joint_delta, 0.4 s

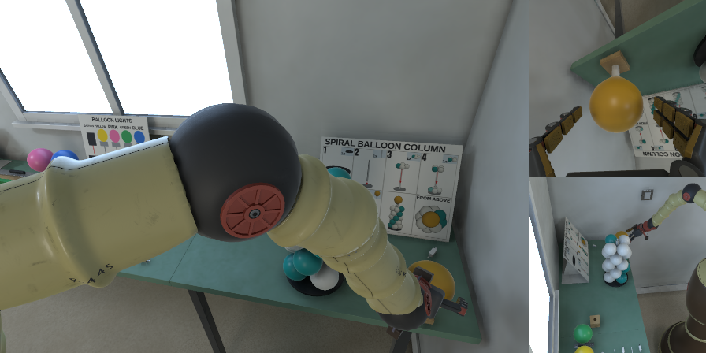R joints 29 28 50 75 -52 -25 30, 729 -286 139, 74 -3 -68, 4 100 0, 132. Torso joints 338. Camera 192 -329 822, 57 56 -60, 63 -77 -10

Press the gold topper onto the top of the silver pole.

R492537492466508505499500
